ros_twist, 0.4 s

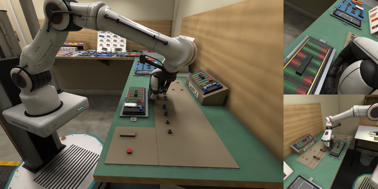R 583 195 829, -23 -9 -97, -35 94 0, 0, tips 24 54 155, 26 76 157, 9 61 105, -14 57 94, -30 55 84. Base. Camera 749 -343 1143, -32 83 -46, 93 37 1

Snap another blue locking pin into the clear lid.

twist: {linear: {x: 0.000, y: 0.001, z: -0.001}, angular: {x: 0.00, y: 0.00, z: 0.00}}
gripper: {position: 0.000}
thumb: {thumb_x: 0.002, thumb_y: 0.006, thumb_z: -0.003}
index: {index_x: 0.003, index_y: -0.006, index_z: -0.005}
middle: {middle_x: 0.001, middle_y: -0.003, middle_z: -0.016}
ring: {ring_x: 0.000, ring_y: 0.000, ring_z: -0.012}
little: {little_x: 0.002, little_y: 0.000, little_z: -0.010}
cmd_vel: {linear: {x: 0.000, y: 0.000}, angular: {z: 0.000}}
